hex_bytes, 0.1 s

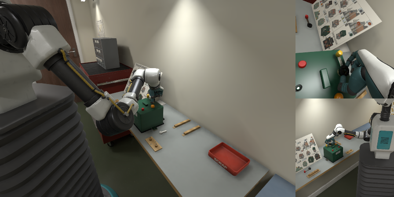R 25 398 761, -3 100 0, 24 1 97, 15, tips 17 25 107, 18 66 108, 7 45 63, -10 43 56, -22 42 51. Base. Camera 1333, -1 44 90, 100 3 0

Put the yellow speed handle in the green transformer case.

7FD80481C800800800FF7800800800800800800800800800800800800800800800800800800
